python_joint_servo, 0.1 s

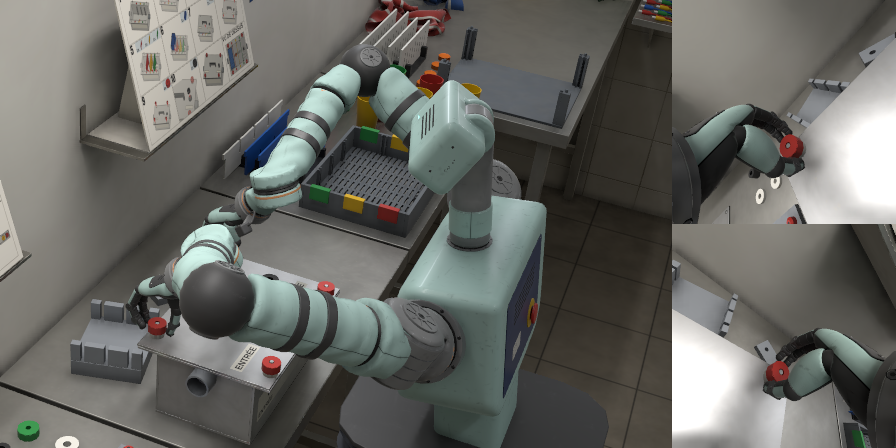R joints 123 45 -102 116 -133 90 -92, 480 -51 162, 0 0 -100, 97 -26 0, 32, tips 13 17 105, 20 62 105, 5 62 106. L joints 123 74 -112 128 -133 67 -110, 478 178 161, 0 0 -100, -100 4 0, 33, tips 13 -16 105, 21 -62 105, 6 -61 105. Torso joints 228. Base. Camera -193 1438 1256, 26 -81 -53, -93 -36 11
right.servo_j([2.148, 0.783, -1.788, 2.018, -2.323, 1.571, -1.602])
right.gripper.move(0.032)
right.move_thumb(0.013, 0.017, 0.105)
right.move_index(0.020, 0.062, 0.105)
right.move_middle(0.005, 0.062, 0.106)
left.servo_j([2.141, 1.283, -1.949, 2.238, -2.329, 1.162, -1.921])
left.gripper.move(0.033)
left.move_thumb(0.013, -0.016, 0.105)
left.move_index(0.021, -0.062, 0.105)
left.move_middle(0.006, -0.061, 0.105)
torso.move(0.228)
base.move(0.000, 0.000, 0.000)

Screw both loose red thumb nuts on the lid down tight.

right.servo_j([2.078, 0.931, -1.758, 2.088, -2.313, 1.250, -1.907])
right.gripper.move(0.035)
right.move_thumb(0.013, 0.015, 0.105)
right.move_index(0.020, 0.063, 0.105)
right.move_middle(0.005, 0.063, 0.106)
left.servo_j([2.181, 1.109, -1.953, 2.179, -2.354, 1.523, -1.591])
left.gripper.move(0.034)
left.move_thumb(0.013, -0.015, 0.105)
left.move_index(0.020, -0.062, 0.106)
left.move_middle(0.005, -0.062, 0.105)
